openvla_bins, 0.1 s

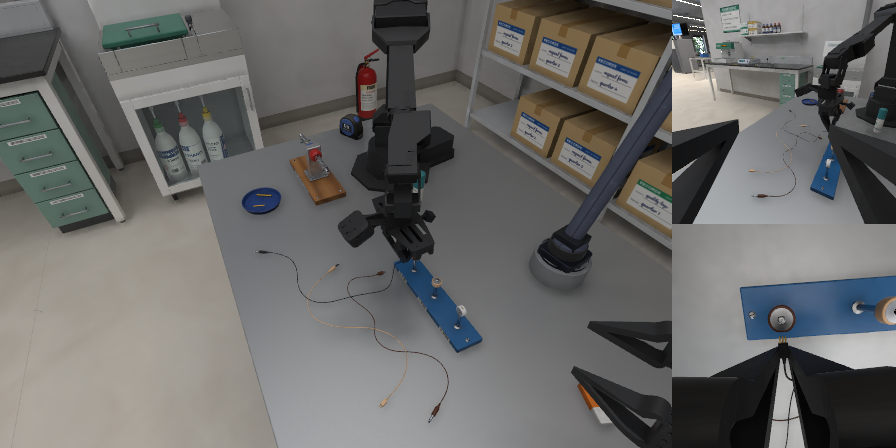R 128 64 750, 12 72 68, 38 60 -70, 6. L 267 134 407, -78 -31 55, 62 -51 59, 66. Camera 626, -6 -73 -68

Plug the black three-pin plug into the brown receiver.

128 127 128 128 128 128 7 128 128 128 128 128 128 255
